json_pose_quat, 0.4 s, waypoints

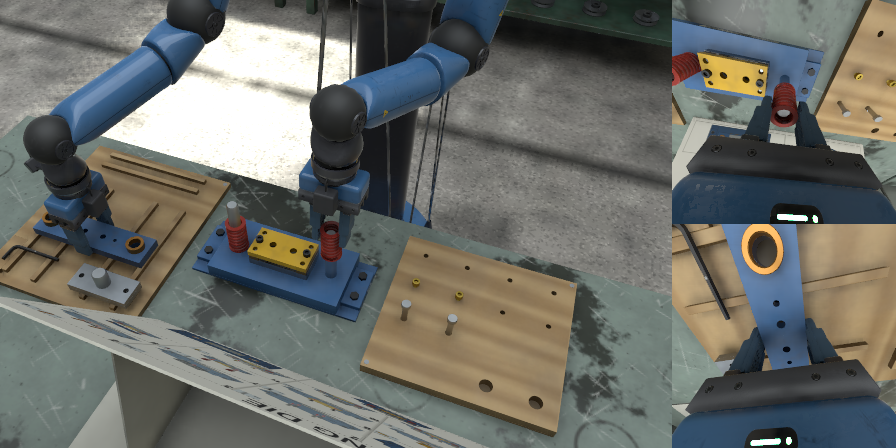R 531 -433 14, 0 0 -100, -99 14 0, 56. L 515 2 118, 10 -1 -99, 13 99 0, 35. Base. Camera 1111 138 842, -64 -14 -75, -22 98 1
{"right": {"position": [0.531, -0.433, 0.014], "rotation": [0.000, -0.658, 0.753, -0.001], "gripper": 0.056}, "left": {"position": [0.515, 0.002, 0.118], "rotation": [0.051, 0.066, 0.996, -0.003], "gripper": 0.035}, "base": [0.000, 0.000, 0.000]}

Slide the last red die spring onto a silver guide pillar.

{"right": {"position": [0.531, -0.432, 0.014], "rotation": [0.002, -0.658, 0.753, -0.003], "gripper": 0.046}, "left": {"position": [0.514, 0.003, 0.068], "rotation": [0.052, 0.066, 0.996, -0.004], "gripper": 0.025}}
